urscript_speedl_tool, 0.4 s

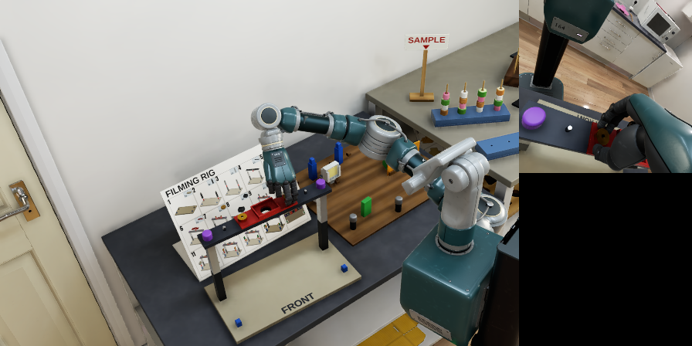R -35 1035 1140, 0 100 1, 24 1 -97, 22, tips 15 28 125, 24 65 126, 6 65 126, -10 40 66, -21 39 60. Base. Camera 2085, -7 64 77, 99 11 0

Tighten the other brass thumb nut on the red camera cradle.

speedl(in_tool([0.002, 0.000, 0.000, 0.00, 0.02, 1.67]), a=5)
rq_move(245)
set_thumb([0.002, 0.017, -0.005])
set_index([-0.003, -0.011, -0.003])
set_middle([0.000, -0.011, -0.005])
set_ring([0.000, 0.000, -0.011])
set_little([0.001, 0.000, -0.008])
set_base([0.000, 0.000, 0.000])
